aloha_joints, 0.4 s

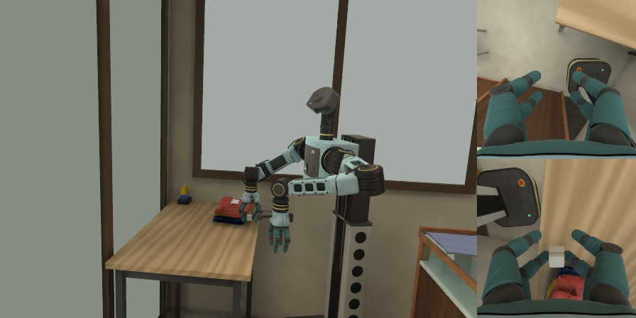R joints 50 27 -68 111 57 -103 77, 387 -58 883, 0 0 -100, 100 -8 0, 43, tips 18 -30 131, 19 30 131, -19 18 130, -19 -17 130. L joints 103 90 -117 125 -98 78 -54, 358 358 917, 1 0 -100, 0 -100 0, 45, tips 18 30 131, 19 -31 131, -19 -31 131, -19 31 131. Torso joints 720. Base. Camera 729 1626 1450, -16 -97 -16, -99 15 4
[1.806, 1.568, -2.049, 2.188, -1.718, 1.367, -0.938, 0.40, 0.018, 0.030, 0.131, 0.019, -0.031, 0.131, -0.019, -0.031, 0.131, -0.019, 0.031, 0.131, 0.869, 0.478, -1.180, 1.938, 0.990, -1.792, 1.347, 0.39, 0.018, -0.030, 0.131, 0.019, 0.030, 0.131, -0.019, 0.018, 0.130, -0.019, -0.017, 0.130, 0.720, 0.000, 0.000, 0.000]

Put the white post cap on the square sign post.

[1.806, 1.569, -2.049, 2.189, -1.718, 1.367, -0.938, 0.40, 0.018, 0.030, 0.131, 0.019, -0.031, 0.131, -0.019, -0.031, 0.131, -0.019, 0.031, 0.131, 0.881, 0.471, -1.169, 1.943, 1.005, -1.813, 1.353, 0.39, 0.018, -0.030, 0.131, 0.019, 0.030, 0.131, -0.019, 0.005, 0.125, -0.019, -0.004, 0.125, 0.720, 0.000, 0.000, 0.000]
